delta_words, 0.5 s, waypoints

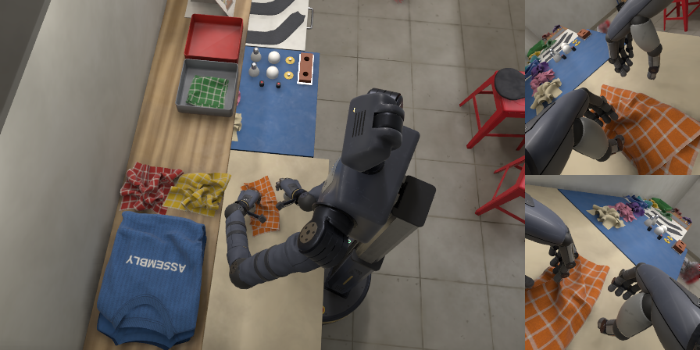R 103 1721 648, -20 98 0, -32 -7 95, 46, tips 14 16 125, 21 77 126, 4 77 125, -13 77 121, -28 79 109. L -6 1731 602, 14 99 0, -34 5 -94, 27, tips 15 -28 123, 21 -69 125, 4 -72 125, -12 -71 121, -27 -73 110. Base. Camera 1784, 1 92 39, 100 -1 0

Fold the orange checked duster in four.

R right 0 close 1t500500500i500500500m500500500r500500500l500500500 L right 3 down 17 near 32 tipaway 1 ccw 6 tipleft 4 open 5t500505501i500499500m500501500r500500500l500500500 B500500500
